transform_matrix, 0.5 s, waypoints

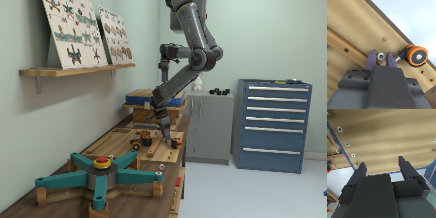R 170 -330 312, 0 0 -100, 0 -100 0, 94. L 83 144 42, -23 -13 -97, -50 87 0, 31. Base. Camera -98 1544 474, 14 -97 -19, -99 -15 3
right matrix: 1.000 0.000 0.000 0.170 0.000 -1.000 0.000 -0.330 0.000 0.000 -1.000 0.312; gripper: 0.094
left matrix: -0.836 -0.499 -0.227 0.083 -0.483 0.867 -0.126 0.144 0.259 0.005 -0.966 0.042; gripper: 0.031
base: 0.000 0.000 0.000

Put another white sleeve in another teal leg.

left matrix: -0.832 -0.507 -0.226 0.084 -0.490 0.862 -0.128 0.145 0.260 0.004 -0.966 0.054; gripper: 0.000
